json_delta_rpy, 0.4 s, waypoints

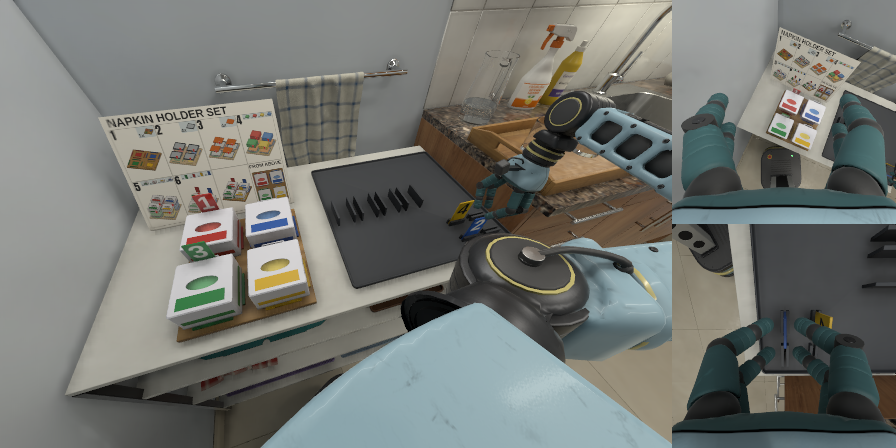R 152 -587 121, 10 21 -97, 91 -42 0, 20, tips 19 -18 131, 19 18 131, -19 18 131, -19 -18 131. L 445 30 611, 64 -7 -77, -4 -100 6, 112, tips 19 66 131, 19 -66 131, -19 -66 131, -19 66 131. Base. Head -41 49. Camera 110 -54 505, 50 -43 -75, -66 -75 0

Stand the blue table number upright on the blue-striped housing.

{"right": {"position": {"x": 0.5, "y": -1.7, "z": -40.5}, "rotation": {"roll": -0.3, "pitch": 0.1, "yaw": -0.1}, "thumb": {"thumb_x": 0.0, "thumb_y": -0.7, "thumb_z": 0.0}, "index": {"index_x": 0.0, "index_y": 0.7, "index_z": -0.4}, "ring": {"ring_x": 0.0, "ring_y": -0.3, "ring_z": 0.0}}, "base": {"forward": 0.0, "left": -0.2, "turn_left": 0.0}}
